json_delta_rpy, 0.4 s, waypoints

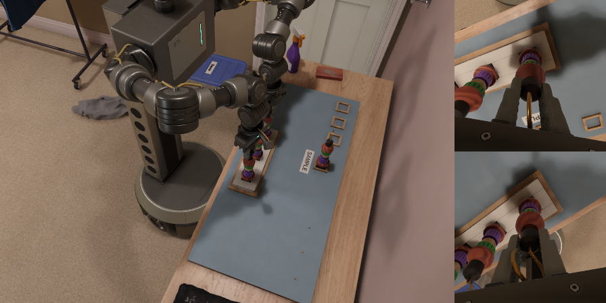R 497 -190 195, -1 0 -100, -20 -98 0, 23. L 461 12 185, 0 0 -100, 41 91 0, 23. Camera 825 -878 1236, -31 51 -81, 86 52 0

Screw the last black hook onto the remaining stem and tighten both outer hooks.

{"right": {"position": {"x": -0.1, "y": 0.4, "z": -9.5}, "rotation": {"roll": 0.0, "pitch": -0.1, "yaw": 0.0}, "grip": 0.12}, "left": {"position": {"x": -0.1, "y": -0.1, "z": -0.1}, "rotation": {"roll": 0.0, "pitch": -0.1, "yaw": 0.0}, "grip": 0.12}}
